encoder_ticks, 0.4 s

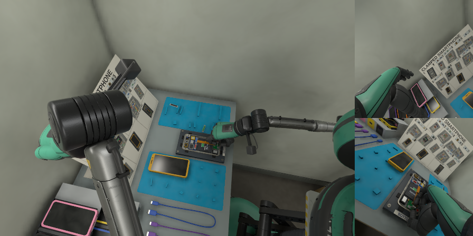R joints -27 37 6 134 28 -63 14, 350 -265 868, 1 1 -100, 99 15 1, 6, tips 17 31 107, 18 62 107, 7 43 74, -10 40 66, -21 39 60. L joints 90 9 -46 70 39 -103 39, 603 40 1254, 0 0 -100, -100 0 0, 96, tips 15 12 123, 21 -106 124, 4 -106 125, -13 -107 122, -28 -104 102. Torso joints 322. Base. Camera 377 127 1617, 20 -51 -84, -94 -35 -1
1745,2468,2121,3575,2362,1328,2206,6,17,31,107,18,62,107,7,43,74,-10,40,66,-21,39,60,3072,2146,1529,2844,2494,877,2490,96,15,12,123,21,-106,124,4,-106,125,-13,-107,122,-28,-104,102,322,0,0,2048

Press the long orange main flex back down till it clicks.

1747,2464,2109,3558,2354,1341,2202,7,17,31,107,17,64,109,7,43,74,-10,40,65,-21,39,60,3073,2144,1529,2838,2493,879,2489,96,15,12,123,21,-106,124,4,-106,125,-13,-107,122,-28,-104,102,322,0,0,2048
